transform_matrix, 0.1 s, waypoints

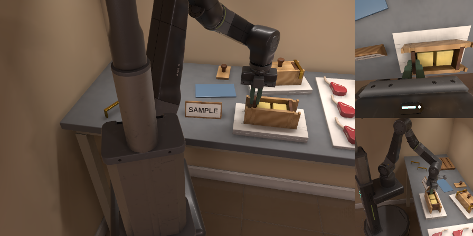R 251 -401 101, 1 0 -100, -40 -92 0, 9. Base. Camera -524 -8 704, 77 -12 -63, -18 -98 -4
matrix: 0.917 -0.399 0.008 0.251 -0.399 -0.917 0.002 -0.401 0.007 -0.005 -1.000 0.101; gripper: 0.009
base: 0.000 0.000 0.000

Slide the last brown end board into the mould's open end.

matrix: 0.917 -0.399 0.008 0.251 -0.399 -0.917 0.002 -0.401 0.007 -0.005 -1.000 0.094; gripper: 0.000
